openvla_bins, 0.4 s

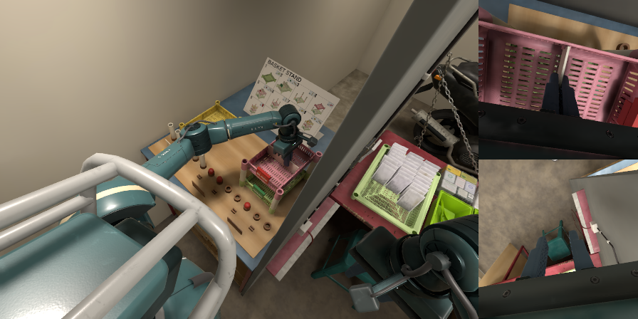R 210 208 388, -6 58 81, -59 -68 44, 32. L 184 11 871, 12 71 70, -71 55 -43, 2. Base. Camera 897, 5 -58 -82

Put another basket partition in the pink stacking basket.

128 128 128 128 128 128 73 128 129 129 128 127 129 98 128 128 128
